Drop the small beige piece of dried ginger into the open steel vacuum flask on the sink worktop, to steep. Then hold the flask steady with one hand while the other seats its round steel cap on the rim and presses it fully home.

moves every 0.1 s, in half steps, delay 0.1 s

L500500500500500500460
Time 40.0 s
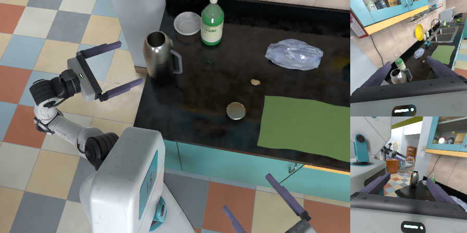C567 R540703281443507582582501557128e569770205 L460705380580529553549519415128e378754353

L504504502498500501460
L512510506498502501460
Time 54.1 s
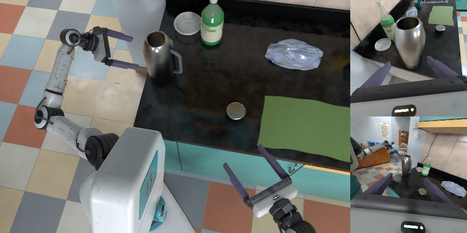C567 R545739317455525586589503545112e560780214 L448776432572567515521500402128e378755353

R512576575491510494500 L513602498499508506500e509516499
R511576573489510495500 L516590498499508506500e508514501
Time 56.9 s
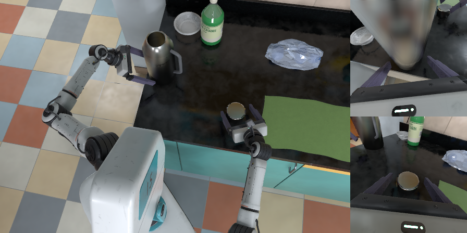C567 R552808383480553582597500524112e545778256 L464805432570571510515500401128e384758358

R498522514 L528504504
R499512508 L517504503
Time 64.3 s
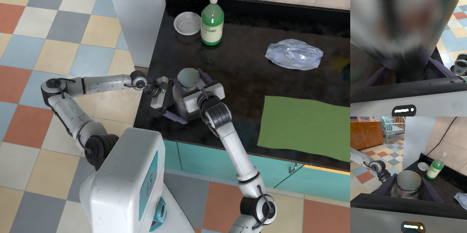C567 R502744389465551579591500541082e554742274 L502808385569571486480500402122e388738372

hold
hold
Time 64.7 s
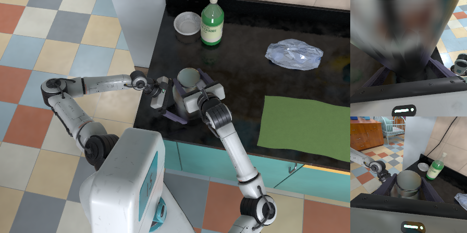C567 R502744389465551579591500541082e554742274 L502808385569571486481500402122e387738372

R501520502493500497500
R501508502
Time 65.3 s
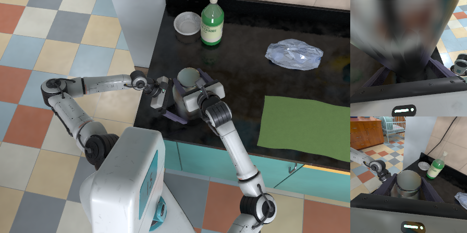C567 R502745389465553577591500541082e554741275 L502808385569571486481499402122e387738372

L500498500500500497500
hold
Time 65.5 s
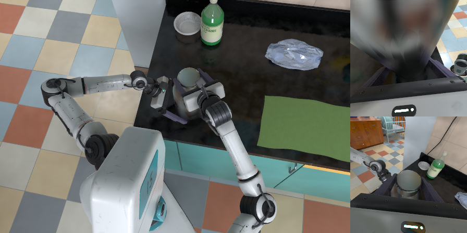C567 R502745389465553577591500541082e554741275 L502808385568572486480500402122e387738372

hold
hold
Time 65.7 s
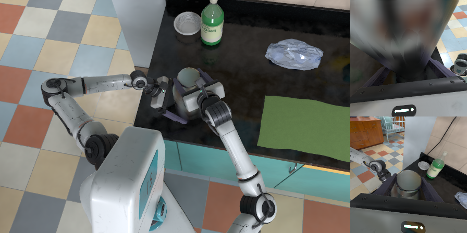C567 R502745389466553578591500541082e554741275 L502808385569571486480500402122e387738372

hold
hold
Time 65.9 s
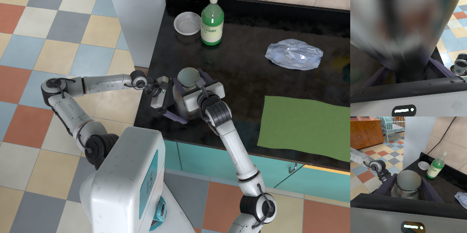C567 R503745389466553578591500540082e554741275 L502808385568571486480500402122e387738372

R500496497500500500530 L500498500500500497510
R500498497
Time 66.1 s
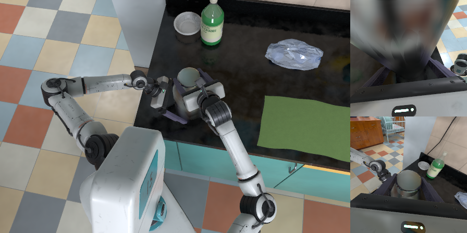C567 R503745389466553577591500540082e554741275 L502808385569571486480500402122e387738372

hold
hold
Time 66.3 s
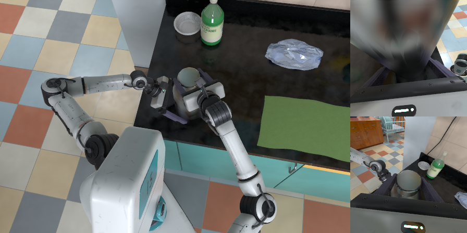C567 R502745389466553578591500540082e554741275 L502807385569571486480500402128e387738372

R503498493 L493498500
R506492488 L484498502
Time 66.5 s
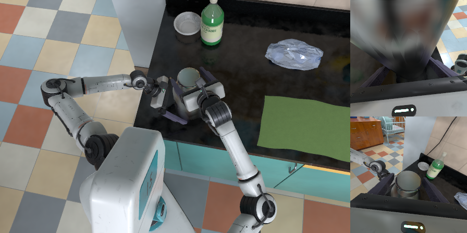C567 R503744389466553578591500540112e554741275 L502807385569571486480500402128e387738371

R509476479 L468494503e478502476
R514462468 L456490507e469498468
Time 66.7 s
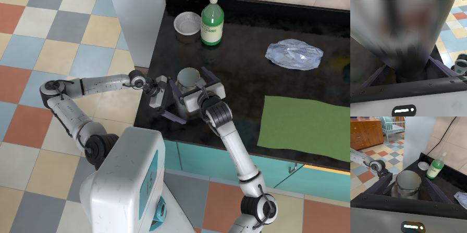C567 R503742387466553578592500540112e556740274 L500807385569571486480500402128e384739368

R518450457 L441488511e465500459
R522440452 L436486514e463494455
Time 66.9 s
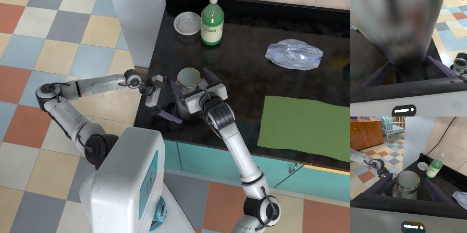C567 R504739384466553578591500540112e557739273 L496806386569571486480500402128e382739366

R520444456 L439486512e467494457
R516454464 L448488510e476504463
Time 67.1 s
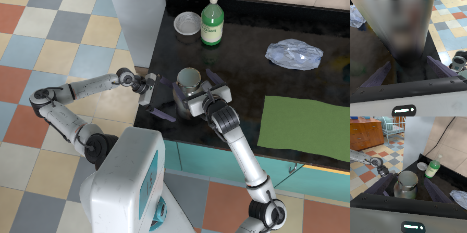C567 R507730378466553578592500540112e561735270 L487804388570571486480500402128e377738359

R511470475 L464492509
R507482485 L479496505
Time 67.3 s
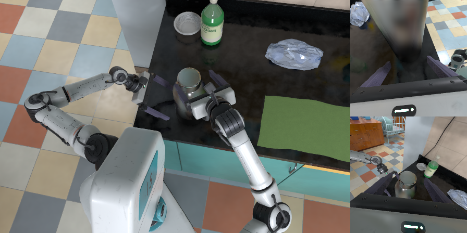C567 R509727375466553578592500540112e562734269 L483803389570571486480500402128e375739357

R504492495
hold
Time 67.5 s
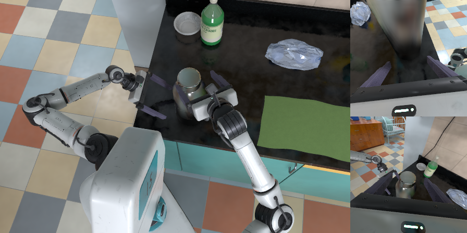C567 R510725373466553578591500540112e563733268 L480802389569571486480500402128e374739355

hold
hold
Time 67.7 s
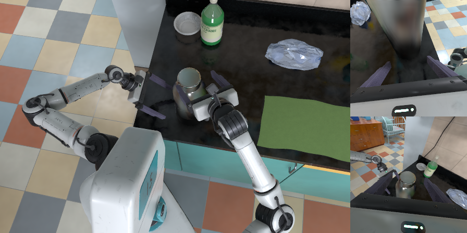C567 R510724373466553578591500540112e563733268 L480802389569571486480500402128e374739355

hold
hold
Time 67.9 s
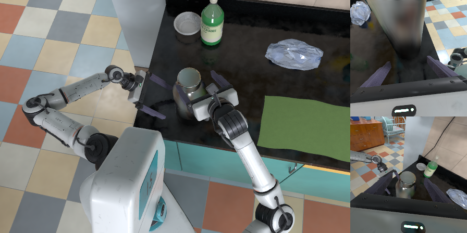C567 R510724373466553578591500540112e563733268 L480802389569571486480500402128e374739355

hold
hold
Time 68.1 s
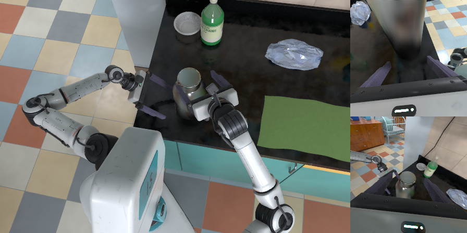C567 R510724373466553578591500540112e563733268 L480802389569571486480500402128e374739355

hold
hold
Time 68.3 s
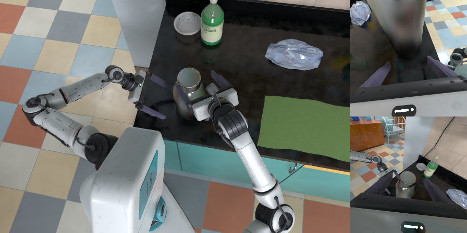C567 R510724373466553578591500540112e563733268 L480802389569571486480500402128e374739355

hold
hold
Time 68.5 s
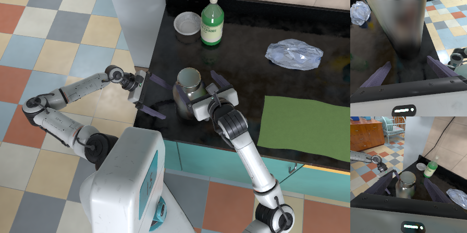C567 R510724373466553578591500540112e563733268 L480802389569571486480500402128e374739355

hold
hold
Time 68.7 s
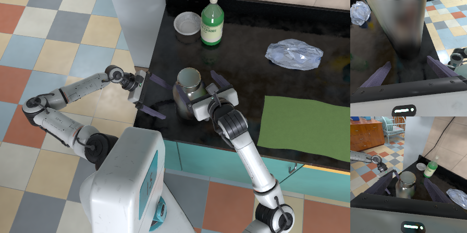C567 R510724373466553578591500540112e563733268 L480802389569571486480500402128e374739355

hold
hold
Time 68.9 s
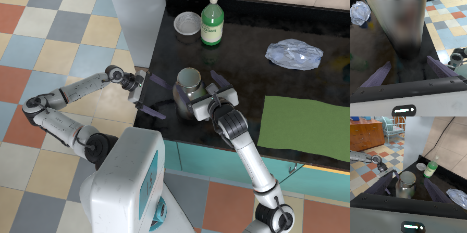C567 R510724373466553578591500540112e563733268 L480802389569571486480500402128e374739355

done
